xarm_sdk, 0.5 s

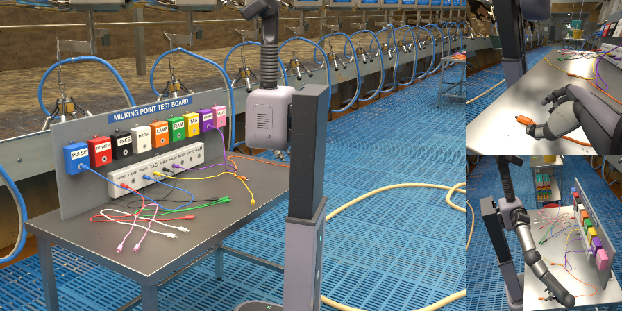R 92 -500 848, -66 26 -70, 37 93 0, 29, tips 13 11 105, 13 68 106, 5 37 62, -8 34 56. Base. Camera -410 1599 1530, 33 -89 -30, -94 -35 0
arm.set_servo_cartesian([92.3, -500.3, 847.6, 179.6, -45.3, 158.7])
arm.set_gripper_position(308)
arm.move_thumb(12.5, 10.5, 104.8)
arm.move_index(12.7, 67.9, 105.6)
arm.move_middle(5.1, 36.7, 62.0)
arm.move_ring(-8.3, 33.7, 55.7)
base.move(0.0, 0.0, 0.0)

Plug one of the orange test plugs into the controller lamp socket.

arm.set_servo_cartesian([85.3, -497.4, 837.1, 179.8, -44.9, 158.7])
arm.set_gripper_position(258)
arm.move_thumb(12.5, 15.5, 104.8)
arm.move_index(12.6, 62.9, 105.6)
arm.move_middle(5.1, 36.8, 62.1)
arm.move_ring(-8.3, 33.7, 55.8)
base.move(0.0, 0.2, 0.0)
